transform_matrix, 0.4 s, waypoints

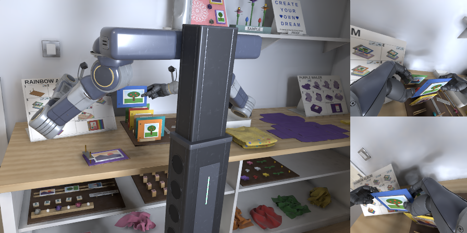R 544 -132 200, 17 89 -42, 98 -19 1, 1, tips 15 39 124, 23 55 125, 7 54 126, -10 42 56, -22 42 51. L 582 42 211, -18 -89 -43, -98 20 0, 17, tips 15 -31 125, 24 -63 126, 6 -63 125, -10 -40 66, -21 -39 60. Base. Camera -763 532 556, 79 -53 -30, -54 -84 6
right matrix: 0.073 0.983 0.170 0.544 0.417 -0.185 0.890 -0.132 0.906 0.006 -0.424 0.200; gripper: 0.001; thumb: 0.015 0.039 0.124; index: 0.023 0.055 0.125; middle: 0.007 0.054 0.126; ring: -0.010 0.042 0.056; little: -0.022 0.042 0.051
left matrix: -0.086 -0.980 -0.180 0.582 -0.417 0.199 -0.887 0.042 0.905 -0.001 -0.426 0.211; gripper: 0.017; thumb: 0.015 -0.031 0.125; index: 0.024 -0.063 0.126; middle: 0.006 -0.063 0.125; ring: -0.010 -0.040 0.066; little: -0.021 -0.039 0.060
base: 0.000 0.000 0.000

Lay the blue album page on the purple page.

right matrix: 0.072 0.982 0.172 0.545 0.417 -0.186 0.890 -0.132 0.906 0.007 -0.423 0.200; gripper: 0.000; thumb: 0.017 0.059 0.115; index: 0.021 0.045 0.121; middle: 0.006 0.044 0.120; ring: -0.011 0.042 0.056
left matrix: -0.035 -0.989 -0.143 0.566 -0.424 0.144 -0.894 -0.002 0.905 0.029 -0.424 0.200
